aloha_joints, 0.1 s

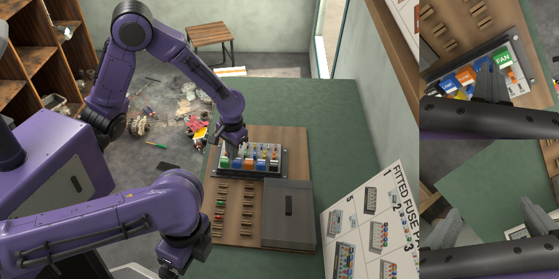R joints 140 6 55 78 115 98 -158, 489 2 293, 0 0 -100, 0 100 0, 94. L joints 162 13 -34 123 10 -41 44, 354 455 105, 0 -1 -100, -94 35 0, 4. Torso joints 748. Base. Camera 701 -223 905, -39 61 -69, 88 47 -7
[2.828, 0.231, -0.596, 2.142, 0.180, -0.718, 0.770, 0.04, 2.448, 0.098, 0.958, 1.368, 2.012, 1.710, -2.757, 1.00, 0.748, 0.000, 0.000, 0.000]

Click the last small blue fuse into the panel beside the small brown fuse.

[2.793, 0.253, -0.677, 2.078, 0.245, -0.738, 0.863, 0.00, 2.448, 0.098, 0.957, 1.368, 2.012, 1.710, -2.758, 1.00, 0.748, 0.000, 0.000, 0.000]
